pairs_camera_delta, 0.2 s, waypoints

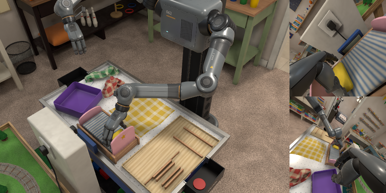R -322 -240 1352, 5 72 69, 41 62 -67, 24, tips 17 26 123, 25 67 125, 6 67 124, -14 67 121. L -133 181 1241, 16 80 58, 70 -51 50, 96, tips 17 14 122, 29 -107 123, 6 -108 124, -18 -108 120. Base. Camera 1070, -4 -72 -69

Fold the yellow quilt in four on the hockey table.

R: grip=+1 thumb thumb_x=+0 thumb_y=+0 thumb_z=+0 index index_x=+0 index_y=+0 index_z=+0 middle middle_x=+0 middle_y=-1 middle_z=+0 ring ring_x=+0 ring_y=+0 ring_z=+0 | L: position x=-2 y=-8 z=-5 thumb thumb_x=+0 thumb_y=+0 thumb_z=+0 index index_x=+0 index_y=+0 index_z=+0 middle middle_x=+0 middle_y=-1 middle_z=+0 ring ring_x=+0 ring_y=+0 ring_z=+0 | base forward=+0 left=+0 turn_left=+0.0
